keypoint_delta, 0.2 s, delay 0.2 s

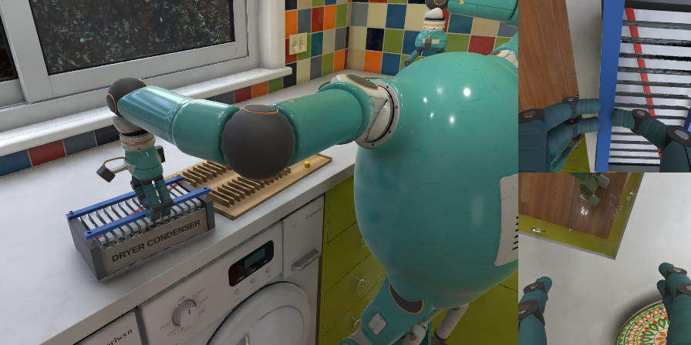R 516 324 1287, -1 100 0, -90 -1 43, 126, tips 0 -75 146, 12 74 147, -12 74 147. L -224 424 684, 1 100 2, -63 -1 78, 11, tips 0 15 129, 12 -12 130, -12 -12 130. Base. Camera 525, -1 45 89, 100 3 0

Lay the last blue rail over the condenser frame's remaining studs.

R500500500501500500500500500 L500507500507501492493501508t500490493i500510494m500508495
